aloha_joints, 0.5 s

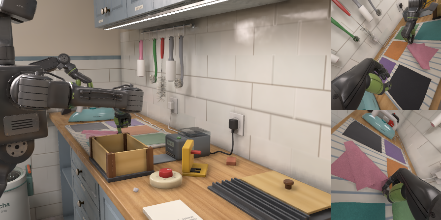R joints 81 9 -92 77 -113 48 -156, 542 110 27, 2 3 -100, 64 77 4, 0, tips 14 43 122, 17 52 124, 7 45 63, -10 43 56, -22 42 51. L joints 86 70 -69 77 108 -75 -38, 523 412 185, 4 -3 -100, -71 70 -4, 12, tips 15 -33 124, 21 -60 125, 4 -60 125, -12 -59 122, -28 -61 109. Torso joints 439. Base. Camera -303 -1184 406, 65 74 -17, 75 -66 -1
[1.502, 1.215, -1.200, 1.346, 1.887, -1.306, -0.664, 0.12, 0.015, -0.033, 0.124, 0.021, -0.060, 0.125, 0.004, -0.060, 0.125, -0.012, -0.059, 0.122, -0.028, -0.061, 0.109, 1.416, 0.166, -1.600, 1.345, -1.972, 0.836, -2.718, 0.00, 0.014, 0.043, 0.122, 0.017, 0.052, 0.124, 0.007, 0.045, 0.063, -0.010, 0.043, 0.056, -0.022, 0.042, 0.051, 0.439, 0.000, 0.000, 0.000]

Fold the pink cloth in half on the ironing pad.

[1.423, 1.245, -1.211, 1.632, 1.825, -1.173, -0.481, 0.00, 0.016, -0.046, 0.120, 0.020, -0.052, 0.123, 0.004, -0.056, 0.124, -0.012, -0.057, 0.121, -0.028, -0.060, 0.109, 1.413, 0.166, -1.603, 1.341, -1.973, 0.835, -2.721, 0.00, 0.018, 0.057, 0.116, 0.019, 0.038, 0.117, 0.007, 0.045, 0.063, -0.011, 0.043, 0.056, -0.021, 0.041, 0.052, 0.439, 0.000, 0.000, 0.000]
